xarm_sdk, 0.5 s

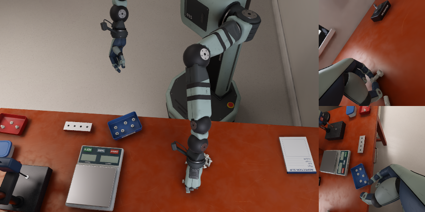R 547 23 226, 29 89 -36, 41 -45 -79, 12, tips 12 22 104, 13 57 105, 5 37 62, -9 34 56. L 598 485 -2, -1 0 -100, -75 -67 1, 3, tips 14 -27 90, 15 -49 91, 5 -37 57, -9 -34 51. Camera 801 651 1006, -28 -43 -86, -78 63 -6
right.set_servo_cartesian([547.5, 22.8, 226.5, -114.3, -29.5, -5.4])
right.set_gripper_position(130)
right.move_thumb(12.3, 21.7, 104.2)
right.move_index(12.9, 56.6, 105.4)
right.move_middle(5.3, 36.6, 62.4)
right.move_ring(-8.6, 34.2, 55.8)
left.set_servo_cartesian([598.4, 485.3, -2.3, 179.5, 0.3, -48.3])
left.set_gripper_position(36)
left.move_thumb(14.5, -26.8, 90.0)
left.move_index(15.4, -48.9, 91.4)
left.move_middle(5.4, -36.8, 56.9)
left.move_ring(-8.7, -33.8, 50.7)

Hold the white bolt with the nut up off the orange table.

right.set_servo_cartesian([548.1, 22.7, 226.6, -111.1, 13.2, -23.0])
right.move_thumb(12.2, 21.6, 105.0)
right.move_index(12.2, 56.7, 105.8)
right.move_middle(5.3, 36.6, 62.8)
right.move_ring(-8.6, 34.2, 55.9)
left.set_servo_cartesian([598.5, 486.0, 14.9, 179.4, 0.3, -48.3])
left.set_gripper_position(0)
left.move_thumb(15.6, -35.1, 86.9)
left.move_index(16.5, -42.1, 88.3)
left.move_middle(5.4, -37.8, 53.0)
left.move_ring(-8.7, -35.4, 47.5)
